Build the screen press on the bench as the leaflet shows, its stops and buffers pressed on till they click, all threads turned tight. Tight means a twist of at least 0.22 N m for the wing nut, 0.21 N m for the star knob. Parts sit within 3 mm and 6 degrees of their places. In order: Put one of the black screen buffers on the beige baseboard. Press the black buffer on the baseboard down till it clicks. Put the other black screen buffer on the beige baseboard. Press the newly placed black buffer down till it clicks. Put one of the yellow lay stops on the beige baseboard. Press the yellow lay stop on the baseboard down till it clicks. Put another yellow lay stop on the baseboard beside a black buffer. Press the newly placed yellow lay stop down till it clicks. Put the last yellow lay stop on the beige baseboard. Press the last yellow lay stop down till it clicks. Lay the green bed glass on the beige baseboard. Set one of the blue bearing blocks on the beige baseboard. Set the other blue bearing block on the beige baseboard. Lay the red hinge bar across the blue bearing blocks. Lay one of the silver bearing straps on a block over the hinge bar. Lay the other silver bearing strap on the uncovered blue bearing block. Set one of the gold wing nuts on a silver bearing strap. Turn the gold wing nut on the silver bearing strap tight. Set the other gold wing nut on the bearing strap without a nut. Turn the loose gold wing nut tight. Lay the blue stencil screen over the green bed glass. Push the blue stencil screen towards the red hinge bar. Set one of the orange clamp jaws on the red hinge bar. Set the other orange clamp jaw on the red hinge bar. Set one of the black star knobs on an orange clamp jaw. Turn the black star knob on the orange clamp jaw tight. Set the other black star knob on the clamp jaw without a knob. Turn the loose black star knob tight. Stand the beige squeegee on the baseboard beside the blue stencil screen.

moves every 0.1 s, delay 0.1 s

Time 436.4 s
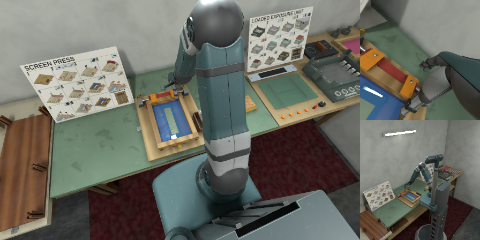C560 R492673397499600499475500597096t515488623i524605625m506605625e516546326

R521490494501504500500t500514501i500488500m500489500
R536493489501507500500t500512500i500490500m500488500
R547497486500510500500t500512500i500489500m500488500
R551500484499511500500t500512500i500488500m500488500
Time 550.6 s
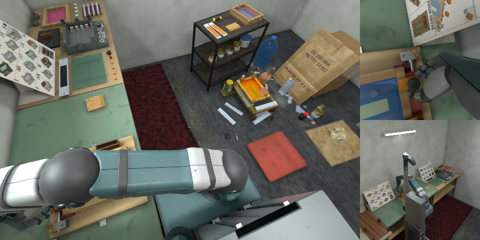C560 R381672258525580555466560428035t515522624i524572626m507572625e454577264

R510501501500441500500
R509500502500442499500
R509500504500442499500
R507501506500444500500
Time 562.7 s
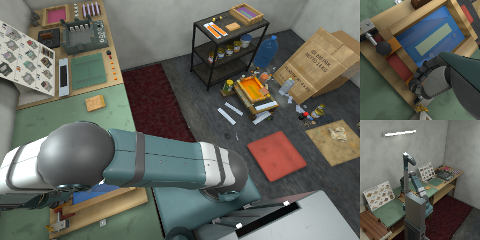C560 R384673261445580475572560533015t516534623i524563625m507565625e463562269

hold
hold
R500499501500495500500t500502500
R500497502500487500500t500501500i500499500m500499500
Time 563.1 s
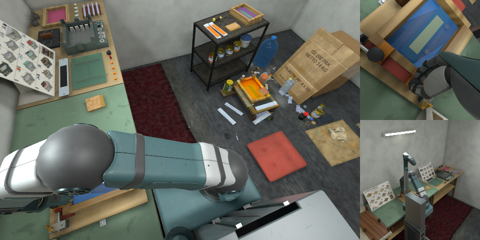C560 R384673261443580481576560525015t516534623i524564625m507565625e463562268

R498497504500471500500t500499500i500501500m500501500
R496498506500456500500t500495500i500503500m500504500
R494500507500449500500t500493500i500505500m500506500
R493502506500447500500t499491501i500507500m500507500
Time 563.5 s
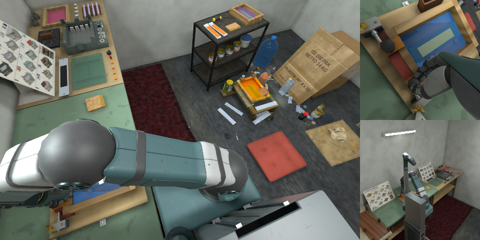C560 R384672262454580461561560552018t516533623i524566625m507566625e464561270

R492502504500446500500t499492501i500505500m500504500
R492501502500445500500t499494501
R491500500500444500500
R491501499500443500500t500498500
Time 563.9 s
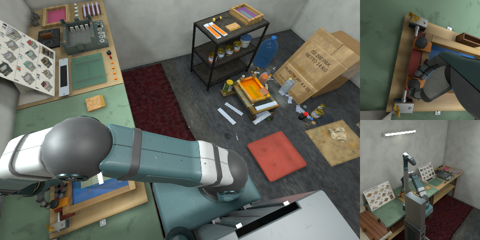C560 R382672263494580440508560580033t515524624i524572625m507572625e460565274

R492501497500443500500
R492501495500442501500
R493501493500441501500
R495501492500440500500
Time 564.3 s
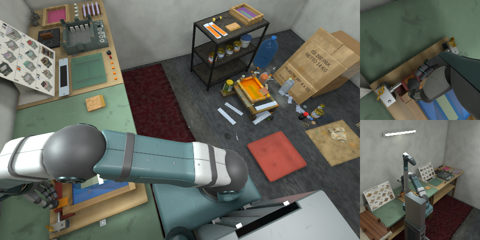C560 R380672262540580455447560559035t515522624i524572625m507572625e456572273

R497501490500440500500
R499501490500439500500
R502501490500439500500
R504501491500439500500
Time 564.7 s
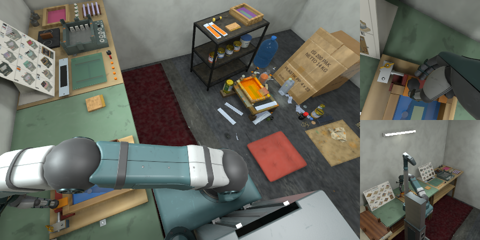C560 R380672260560580502420560498035t515522624i524572625m507572625e453579270

R506501492500439500500
R507501493500438500500
R508501495500439500500
R509500496500439500500
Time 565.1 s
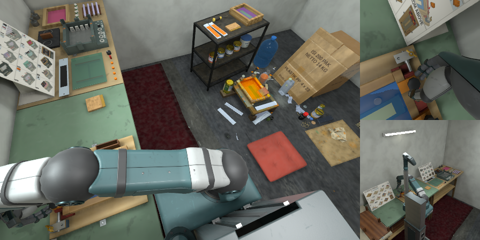C560 R381672259537580548451560437035t515522624i524572625m507572625e453579265

R510500498500440500500
R510500500500441500500
R509501503500442499500
R509501505500443499500
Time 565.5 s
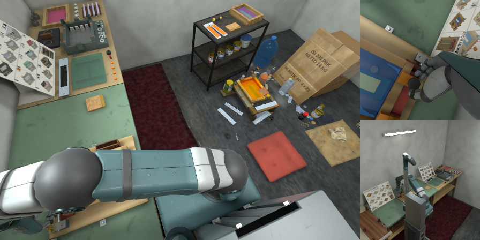C560 R383672258487580559516560422035t515522624i524572625m507572625e458571263

R508501506500443500500
R506501507500444500500
R503502508500445500500
R500503508500449500500
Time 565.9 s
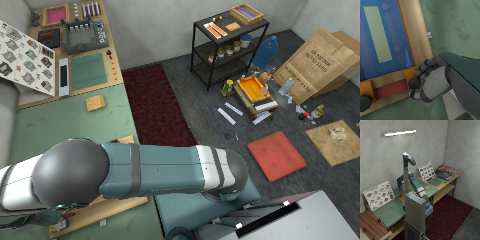C560 R384672259448580531568560459035t515522624i524572625m507572625e462564264

R500503505500468500500
R500502502500488500500
hold
R500501500
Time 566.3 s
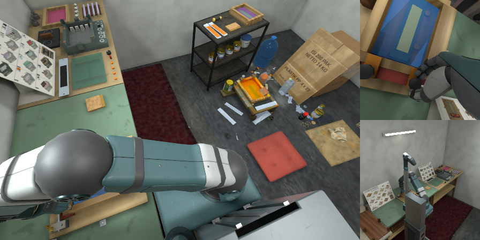C560 R384673260440580503579561496035t515522624i524572625m507572625e463562266

Rt500506500i500495500m500494500
R500502500t500501500i500498500m500499500
R500503500t500506499i500498500m500497499
R500503500500501500500t501512497i499495499m500495498
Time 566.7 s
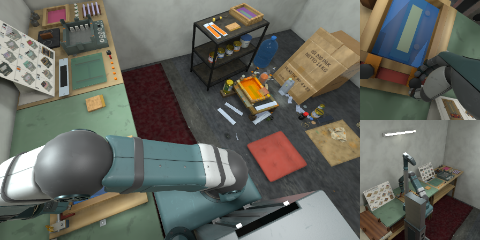C560 R384673260440580503580560495029t515525624i524569625m507569625e463562266

R500502500500503500500t501516496i499493498m499492498
R500501498500511500500
R499501497500521500500i500495499
R498501495500534500500t500504500i500497500m500496499
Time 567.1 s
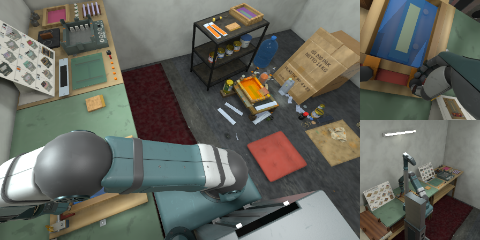C560 R384673260440580507579560490017t516534622i523565624m506566624e463563266

R496501494500545500500t500498501i500500501m500498500
R494501494500551500500
R493502494500553500500i499499500m500497499
R492502496500554500500t501499500
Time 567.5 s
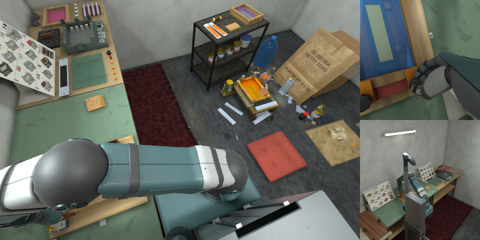C560 R383673259454580539560560448017t515534623i524566625m506567625e460566264

R491501498500555500500t501503500i499496499m500495499
R491501499500555500500t501504499i500495499m500495499
R491501501500556500500t500505499
R492501503500557501500m500496499
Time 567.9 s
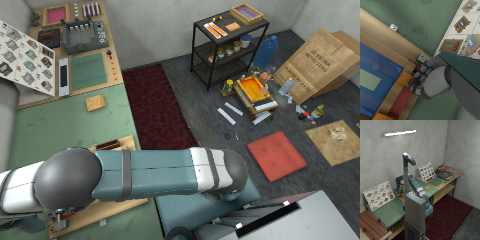C560 R382673258496580560507560420016t516534623i523565625m506565625e456574263

R492502504500557501500t500501500i499498499m500497499
R493501506500557500500
R495501508500558500500
R496502509500559500500i500498500
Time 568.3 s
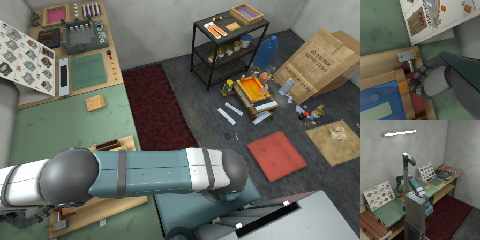C560 R381673259541580545447560441015t515534623i523563625m506564625e453580266

R498502510500558500500i500499500
R500502510500558500500t501502500
R503502510500558500500
R505502509500557500500
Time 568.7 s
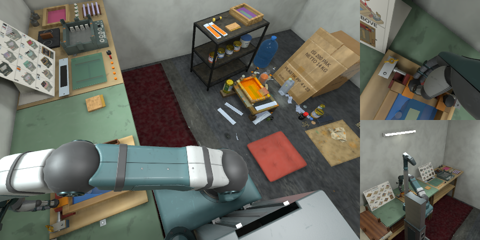C560 R380673260560580500420560500014t515534623i523563625m506564624e453580270

R506502508500557500500
R507502507500556500500
R509502505500556500500
R510502502500555500500
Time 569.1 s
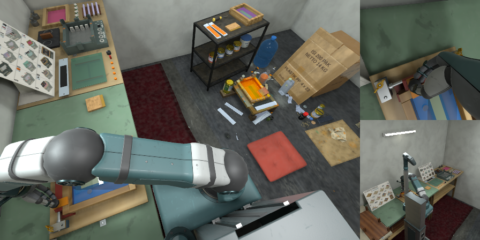C560 R380673262541580456445560558014t515535623i523563625m506564625e456573273

R510502501500551499500
R506502500500532499500t502502499i500498500m500496499
R503502499
R502502498500502500500
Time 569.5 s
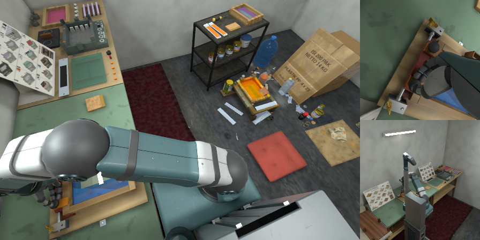C560 R381673262505580440492560580014t515535623i524563625m506564624e459567274

hold
hold
R501502498500500499500t500501500i500499500m500497499
Rm500499500
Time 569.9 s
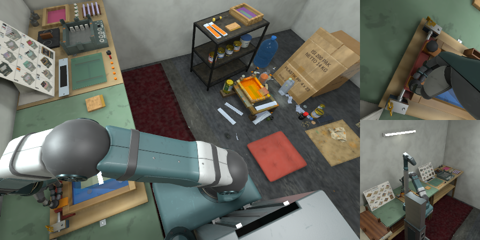C560 R382673262504580440494560580013t516535623i524563625m507564624e459567273

Rt500499500i500501500m500501500
R501502499t500496500i500503500m500503500
Rt500494500i500505500m500505500
Rt500486501i500511500m500511500
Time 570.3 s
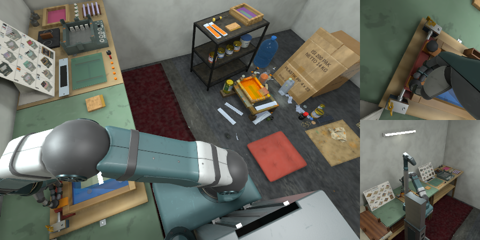C560 R381673262504580440494560580017t516533623i524565625m507567624e459567274

Ri500510500
R501501500t499491501i500506500m500504500
Rm500501501
hold
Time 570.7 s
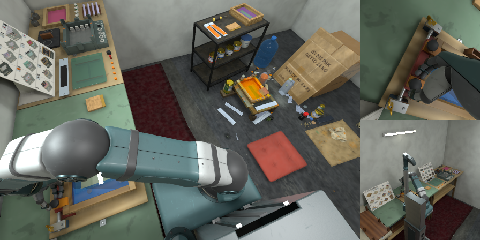C560 R382673262504580440494560580039t515521624i524574625m507575625e459567274

Rt500499500
R500499500
R500497500
R500494500
R501492500
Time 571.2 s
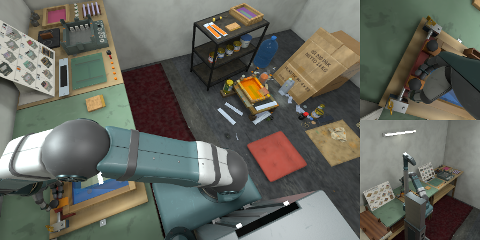C560 R382673262504580440494560580040t515520624i524574625m507575625e460567274

R501494500
hold
hold
hold
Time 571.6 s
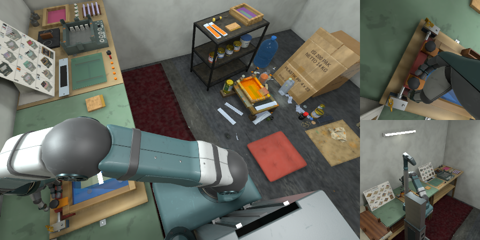C560 R382670262504580440494560580040t515520624i524574625m507575625e460565274

R499491500500493502500
R499481500500483505500
R498478499501470509500
R498482498503460512500
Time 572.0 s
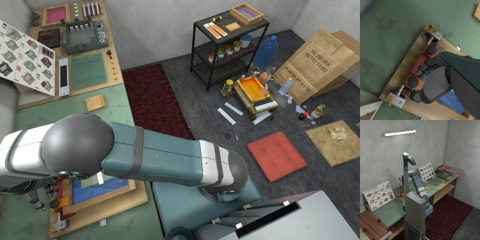C560 R382665262510580441479559578040t515520624i524574625m507575625e462563274

R498487497505454514500
R498491496508453515500
R500495495510453515500
R501498495512454514500
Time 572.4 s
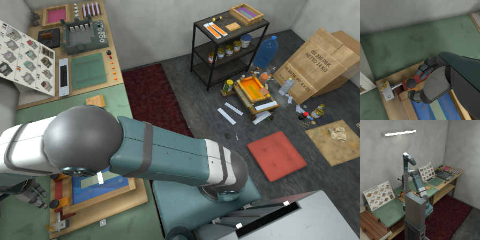C560 R381660262526589461425544550040t515520624i524574625m507575625e467557274

R501500494514454514500
R502502494516455514500
R503505494518456515500
R504509494519457515500
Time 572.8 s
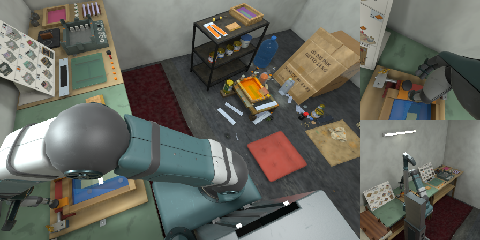C560 R382660261520598498402520497040t515520624i524574625m507575625e471553272

R504513494520461514500
R504517495519466513500
R504520496514476510500
R503520498509486506500
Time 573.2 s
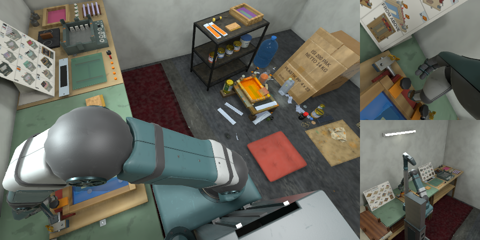C560 R382665260493595529414509450040t515520624i524574625m507575625e472552270

R501514499504493503500
hold
R501501500500500500500
hold
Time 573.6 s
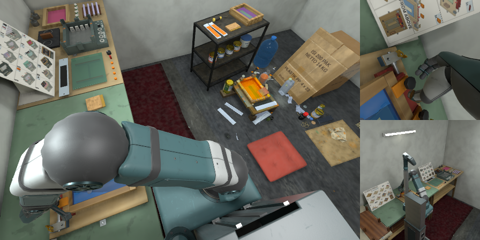C560 R382670260486593534418509443040t515520624i524574625m507575625e471554269

hold
hold
R499510500
R499517501
R499514501
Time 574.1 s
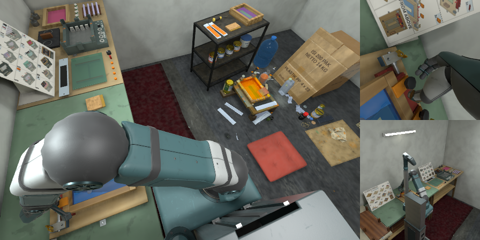C560 R382671260487593534418509443040t515520624i524574625m507575625e470554269

hold
hold
hold
hold
